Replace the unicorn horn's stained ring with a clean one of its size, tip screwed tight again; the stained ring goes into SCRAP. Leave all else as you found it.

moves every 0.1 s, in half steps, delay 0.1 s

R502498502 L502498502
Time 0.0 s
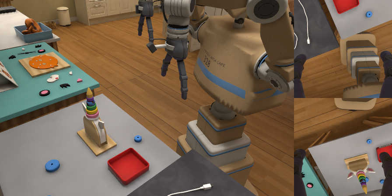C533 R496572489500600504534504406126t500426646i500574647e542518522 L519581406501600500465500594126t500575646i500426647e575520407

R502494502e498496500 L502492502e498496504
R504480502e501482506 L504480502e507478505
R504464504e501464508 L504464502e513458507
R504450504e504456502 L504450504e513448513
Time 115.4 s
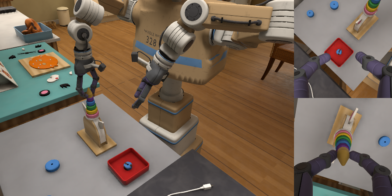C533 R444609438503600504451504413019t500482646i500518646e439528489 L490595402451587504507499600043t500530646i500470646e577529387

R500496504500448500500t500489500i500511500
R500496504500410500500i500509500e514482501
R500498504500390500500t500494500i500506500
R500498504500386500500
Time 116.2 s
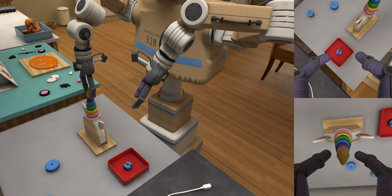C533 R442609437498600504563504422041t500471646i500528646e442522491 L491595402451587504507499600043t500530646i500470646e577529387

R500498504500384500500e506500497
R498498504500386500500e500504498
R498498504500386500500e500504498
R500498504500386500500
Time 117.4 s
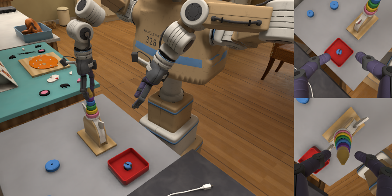C533 R444609435499600497498503600041t500471646i500528646e443520491 L491595402451587504507499600043t500530646i500470646e577529387

R500498502500386500500e504504496
R500498504500384500500e500506496
R498498504500386498500e500506496
R498496504500386498500e502504498
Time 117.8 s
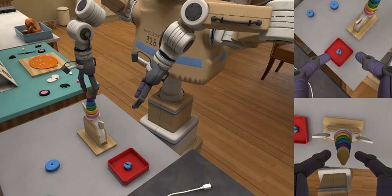C533 R445609435502600497425503566041t500471646i500528646e443520491 L491595402451587504507499600043t500530646i500470646e577529387

R500496502500386500500
R500498504498394500500
R500498504500430500500
R498498504500474500500
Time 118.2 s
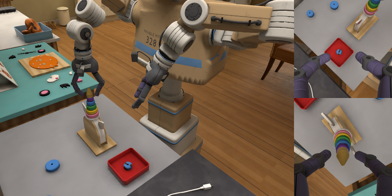C533 R445609436504600500401504491041t500471646i500528646e445519492 L491594402451587504507499600043t500530646i500470646e577529387

hold
R500498504
Rt500503500i500497500
Rt500505499i500493499
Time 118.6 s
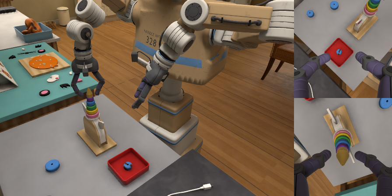C533 R445609437504600500402504479041t500471646i500528646e445518492 L490595402451587504507499600043t500530646i500470646e577529387

R500498502t500504500i500496500
Rt500504500i500496500
Rt500504501i500496501
Rt500504500
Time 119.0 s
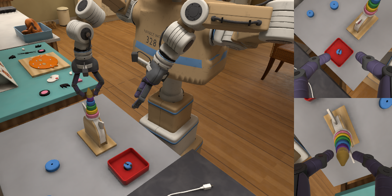C533 R445609436504600500402504479030t500476646i500523646e446518491 L491595402451587504507499600043t500530646i500470646e577529387

Rt500505500i500495500
Rt500505500i500495500
Rt500505500i500494500
Rt500501500i500499500
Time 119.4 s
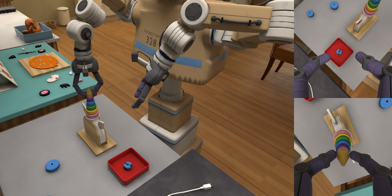C533 R445609436504600500402504479020t500482646i500518647e446518491 L491595402451587504507499600043t500530646i500470646e577529387

R500498504t500507497i500489496
Rt500514494i500478490
R500498504500508500500t500520491i500472486
R500498504500544500500
R500496502498584500500i500473487
R500496502498608500500t500517493i500475489
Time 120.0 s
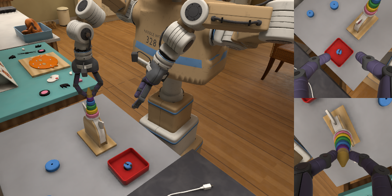C533 R445610436504600500400504491016t500484645i500516646e445519491 L491595402451587504507499600043t500530646i500470646e577529387

R500496504500610500500t500519492i500473487
R500498504500610500500
R500498504500612500500
R502498504500612500500
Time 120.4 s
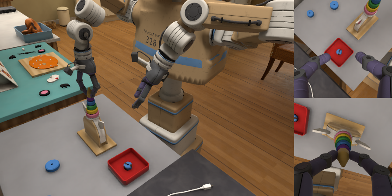C533 R445610435502600497423504564016t500484646i500516646e441523491 L490595402451587504507499600043t500530646i500470646e577529387

R502496504500610500500
R500496504500610500500e499512492
R500498504500610500500e503504494
R500498504500612502500e506502495
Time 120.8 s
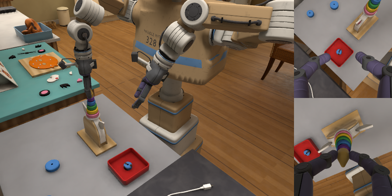C533 R444610434500600496493504600016t500484646i500516646e439526490 L490594402451587504507499600043t500530646i500470646e577529387

R500498504500612500500
R500496504500612500500e502506496
R500498504500612500500e504500498
R502498504500612500500e506500495
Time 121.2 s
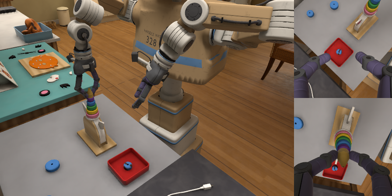C533 R442610435497600498567503575016t500484646i500516646e439527490 L490595402451587504507499600043t500530646i500470646e577529387

R500496504500612500500e504502496
R500496502500612500500e506502495
R500498502500610500500e506502495
R500496502500612500500e504502498
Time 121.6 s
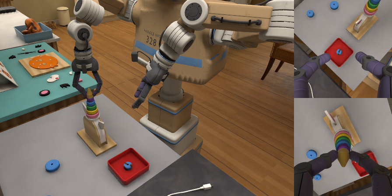C533 R442610436496600501600504504016t500484646i500517646e439527490 L490595402451587504507499600043t500530646i500470646e577529387

R500496502500612500500e504502498
R498498502500610500500e504502498
R498498504500610502500
R498496504500596502500e500504498
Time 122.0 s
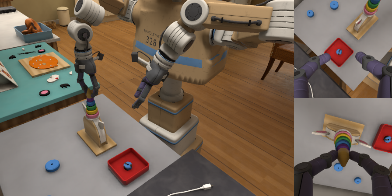C533 R442610437498600504572504431016t500484646i500517646e440527490 L491595402451587504507499600043t500530646i500470646e577529387

R496496504498582500500
R496496504498562500500e502500498
R496496504500546500500
R496496504500524500500e508496497
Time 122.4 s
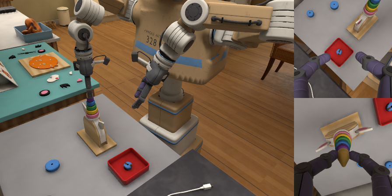C533 R443610437500600504521504402016t500484646i500517646e439527490 L491595402451587504507499600043t500530646i500470646e577529387

R498498504500510500500
hold
hold
Rt500514494i500478491
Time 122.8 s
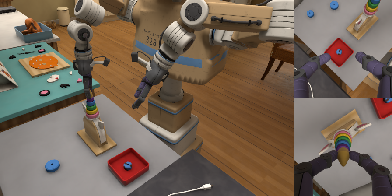C533 R443610437501600504510504401016t500484646i500517646e440526490 L491595402451587504507499600043t500530646i500470646e577529387

Rt500505498i500492497
Rt500499500i500501500
Rt500497500i500503500
Rt500495500i500505500
R500496504t500483500i500517500
Rt500483500i500517500
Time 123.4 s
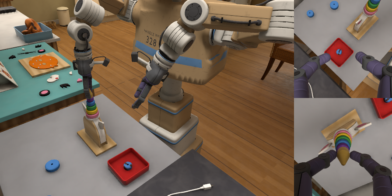C533 R443610437501600504510504401023t500480646i500520647e440526490 L490595402451587504507499600043t500530646i500470646e577529387

Ri500512500
Rt500496500
hold
R500496504
R500478504
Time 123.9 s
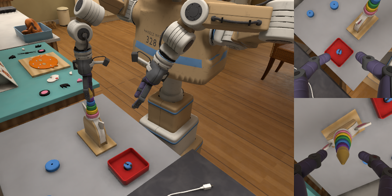C533 R443609437501600504510504401054t500464646i500535647e440526490 L491595402451587504507499600043t500530646i500470646e577529387

R501454506
R499426510e524454514
R496408521e525442526
R487412550e501440546
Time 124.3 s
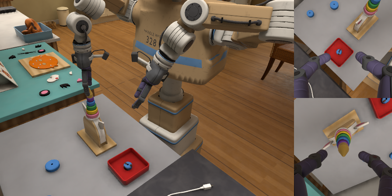C533 R443601438501600504510504401054t500464646i500535647e442521492 L490595402451587504507499600043t500530646i500470646e577529387

R482430576e477442569
R479448583e469452572
R482462574e474468561
R488474556
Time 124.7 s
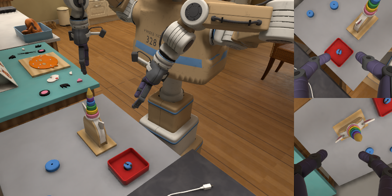C533 R440587448500600504510504401054t500464646i500535647e438508505 L491594402451587504507499600043t500530646i500470646e577529387

R494482539
R498490520
R499496508
hold
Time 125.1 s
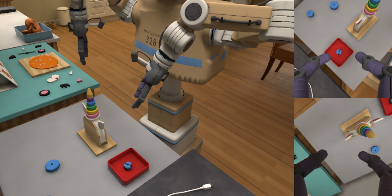C533 R438582458501600504510504401054t500464646i500535647e435505513 L490594402451587504507499600043t500530646i500470646e577529387

hold
R507508487t500501500i500499500
R511518467t500506499i500491498
R516532442t500501500i500499500
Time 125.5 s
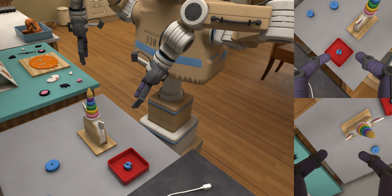C533 R438583457501600504510504401054t500464646i500535647e436506511 L490594402451587504507499600043t500530646i500470646e577529387

R518540428t500509499i500488498
R519546430t500499501i500502501
R516548442t500498500
R510552463
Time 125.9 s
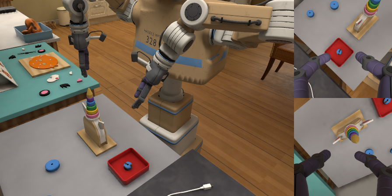C533 R441591444501600505510505401040t500471646i500527646e442513498 L490595402451587504507499600043t500530646i500470646e577529387

R504552483i500503500
R502554496
R500554502
R500544504
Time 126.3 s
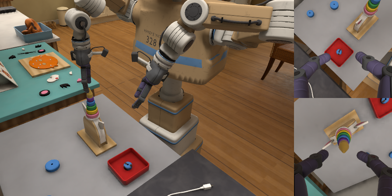C533 R443602438501600505510505401050t500466646i500533647e443520491 L490594402451587504507499600043t500530646i500470646e577529387

R502532504
R502514504
R500504504
hold
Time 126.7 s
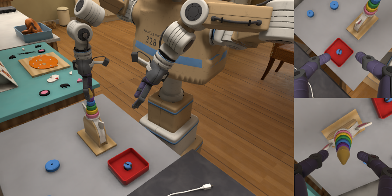C533 R443610438501600505510505401050t500466646i500533646e440525490 L490595402451587504507499600043t500530646i500470646e577529387

hold
Rt500505500i500495500
R502498504
Rt500505500i500495500
Rt500505500i500495500
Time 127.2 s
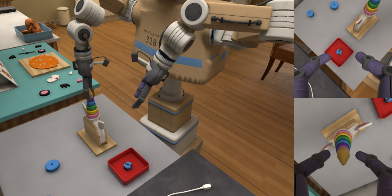C533 R443610438501600504510504401042t500470646i500529647e440525490 L491595402451587504507499600043t500530646i500470646e577529387

Rt500505500i500495500
Rt500505500i500495500
Rt500505500i500495500
Rt500505500i500495500
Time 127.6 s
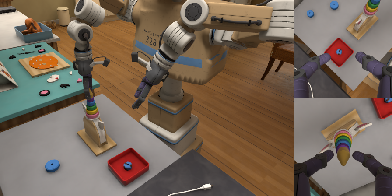C533 R443610438501600504510504401031t500476646i500524646e440525490 L491595402451587504507499600043t500530646i500470646e577529387

Rt500505500i500495500
Rt500505500i500495500
Rt500504500i500495500
Rt500502500i500498500
Rt500506497i500490496
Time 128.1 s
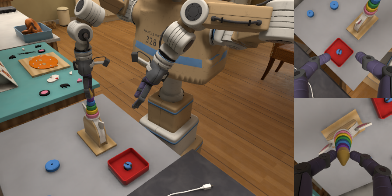C533 R443610438501600504510504401020t500482646i500518647e440525490 L491595402451587504507499600043t500530646i500470646e577529387

Rt500513494i500479491
Rt500519491i500472486
R500496504500502500500i500473487
R500496504500512500500
R500496504500524500500e504500498
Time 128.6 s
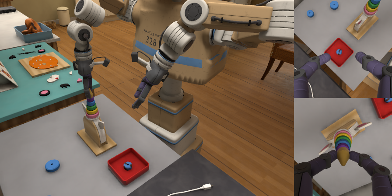C533 R443610438501600505510504401016t500484645i500516646e440525490 L490595402451587504507499600043t500530646i500470646e577529387

R500498504498538500500
R500496504500550500500
R500496502500550500500
R500496502500542500500
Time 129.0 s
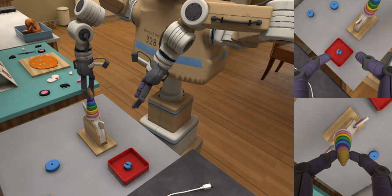C533 R444610438502600504485504401016t500484645i500516646e440525490 L491594402451587504507499600043t500530646i500470646e577529387

R500496504500524500500
R500498504500510500500
hold
hold
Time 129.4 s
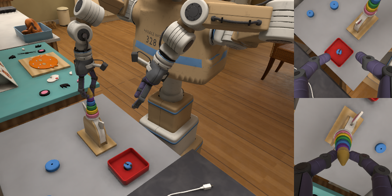C533 R444610437502600504466505406016t500484645i500516646e439527490 L491595402451587504507499600043t500530646i500470646e577529387

Rt500514494i500480491
Rt500505499i500493498
Rt500499500i500501500
Rt500497500i500503500
Rt500495500i500505500
Rt500482500i500517500
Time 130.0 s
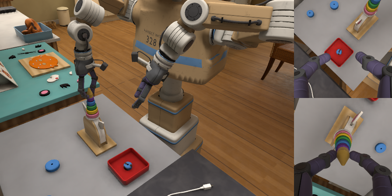C533 R444610437502600504466504406020t500481646i500518646e439527489 L491595402451587504507499600043t500530646i500470646e577529387

Ri500517500
Rt500488500i500512500
Ri500505500
hold
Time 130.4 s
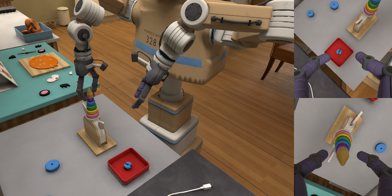C533 R444610437502600504466504406053t500464646i500534646e439527489 L491595402451587504507499600043t500530646i500470646e577529387

R500494504
R500476504
R500454504
R499426510
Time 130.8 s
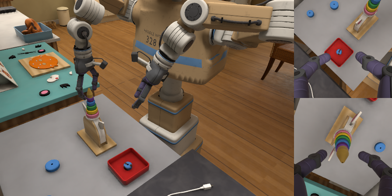C533 R444607437502600504466504406054t500464646i500535646e440526490 L490595402451587504507499600043t500530646i500470646e577529387

R496408521e527440525
R489410549e503432550
R482428578e478438573
R481450584e470452574
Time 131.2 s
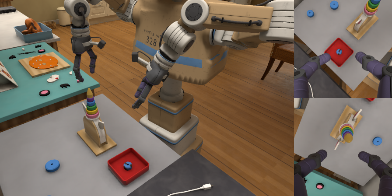C533 R443590444502600503466504406055t500464646i500535646e442514496 L491594402451587504507499600043t500530646i500470646e577529387

R482462576
R486472558
R492482537
R498490518
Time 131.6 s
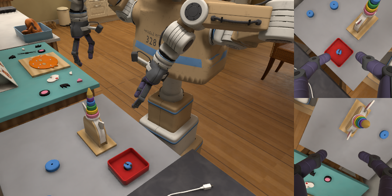C533 R439583457502600503466504406055t500464646i500535646e436506511 L490594402451587504507499600043t500530646i500470646e577529387

R501496508
hold
hold
hold
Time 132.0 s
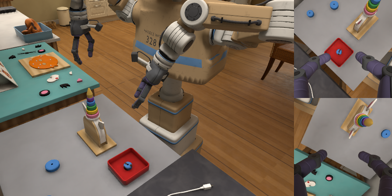C533 R439582458502600504466504406055t500464646i500535646e435505513 L490595402451587504507499600043t500530646i500470646e577529387

hold
hold
hold
hold
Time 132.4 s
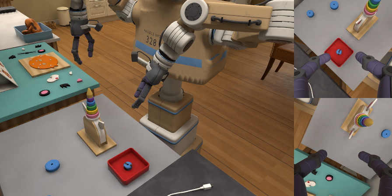C533 R439582458502600504466504406055t500464646i500535646e435505513 L490594402451587504507499600043t500530646i500470646e577529387

done
